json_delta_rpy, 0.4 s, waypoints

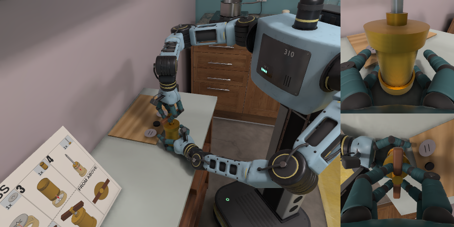R 441 -174 142, 0 -2 -100, 48 -88 2, 8, tips 19 -11 129, 19 13 131, -19 12 131, -19 -13 130. L 439 -183 31, 17 -97 -18, -98 -18 0, 95, tips 19 55 131, 19 -56 131, -19 -38 134, -19 36 133. Base. Camera 672 512 694, -26 -76 -60, -93 36 -6

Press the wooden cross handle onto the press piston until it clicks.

{"right": {"position": {"x": -0.2, "y": 0.3, "z": -2.6}, "rotation": {"roll": 0.1, "pitch": 0.2, "yaw": 0.0}, "grip": 0.00, "thumb": {"thumb_x": 0.0, "thumb_y": 3.9, "thumb_z": -2.0}, "index": {"index_x": 0.0, "index_y": -7.0, "index_z": -3.5}, "middle": {"middle_x": 0.0, "middle_y": -7.0, "middle_z": -3.5}, "ring": {"ring_x": 0.0, "ring_y": 6.4, "ring_z": -3.0}}, "left": {"position": {"x": -0.2, "y": 0.4, "z": -0.4}, "rotation": {"roll": 0.0, "pitch": 0.0, "yaw": 0.1}, "thumb": {"thumb_x": 0.0, "thumb_y": 0.4, "thumb_z": 0.2}, "index": {"index_x": 0.0, "index_y": -0.2, "index_z": -0.3}, "middle": {"middle_x": 0.0, "middle_y": 1.9, "middle_z": 0.0}, "ring": {"ring_x": 0.0, "ring_y": -1.4, "ring_z": 0.0}}, "base": {"forward": 0.0, "left": -0.1, "turn_left": 0.0}}
